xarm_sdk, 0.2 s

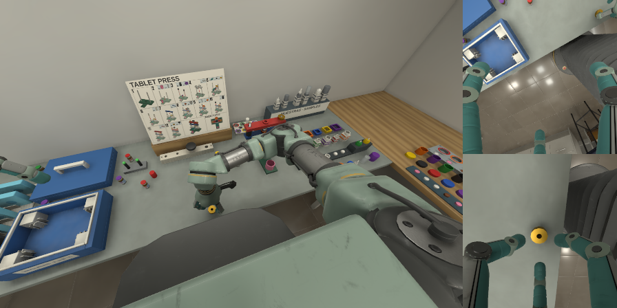R 341 -20 73, 0 0 -100, -87 50 0, 47, tips 0 -31 146, 27 16 147, -27 16 146. L 328 331 451, 0 0 -100, 0 -100 0, 142, tips 0 82 147, 71 -41 147, -71 -41 147. Base. Camera 98 -22 683, 59 -20 -78, -31 -95 0
right.set_servo_cartesian([340.7, -19.8, 73.0, 179.9, -0.2, -120.0])
right.set_gripper_position(280)
right.move_thumb(0.0, -31.3, 146.2)
right.move_index(27.4, 15.5, 146.6)
right.move_middle(-27.2, 15.9, 146.3)
left.set_servo_cartesian([328.2, 330.7, 450.6, 180.0, 0.1, 0.1])
left.set_gripper_position(850)
left.move_thumb(0.0, 82.0, 146.6)
left.move_index(71.1, -41.1, 146.5)
left.move_middle(-71.1, -41.0, 146.5)
base.move(0.0, 0.0, 0.0)

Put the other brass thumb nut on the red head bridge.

right.set_servo_cartesian([341.7, -18.9, 55.8, 180.0, -0.2, -120.0])
right.move_thumb(0.0, -31.4, 146.2)
right.move_index(26.6, 14.8, 146.7)
right.move_middle(-26.9, 15.9, 146.3)
left.set_servo_cartesian([328.2, 330.7, 450.6, 180.0, 0.2, 0.1])
